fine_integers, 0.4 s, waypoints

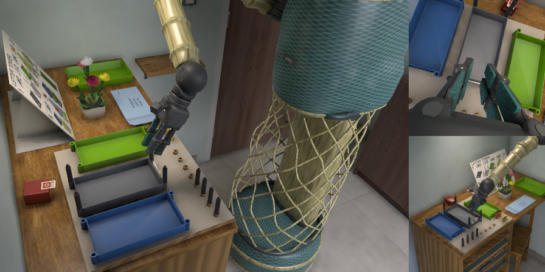R 770 79 162, 48 -2 -88, -8 -100 -2, 24. Base. Camera 1110 805 838, -46 -64 -62, -85 52 8
76982,7866,16208,30357,-1254,7843,2381,0,0,0

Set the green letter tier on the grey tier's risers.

80837,-8140,14449,30317,-1176,7612,2381,15,0,0
